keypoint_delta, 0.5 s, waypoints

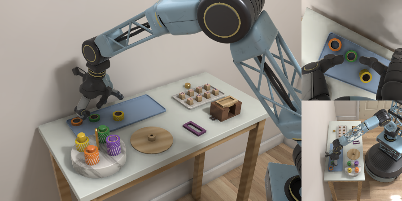R -220 636 980, -20 96 20, 56 -5 82, 41, tips 0 -33 158, 30 123 159, 0 31 160, -30 124 157. Camera 676, 0 52 86, 100 1 0

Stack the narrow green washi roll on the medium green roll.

R500526500497500496502499504t500499500i500503497m500500501r500499501
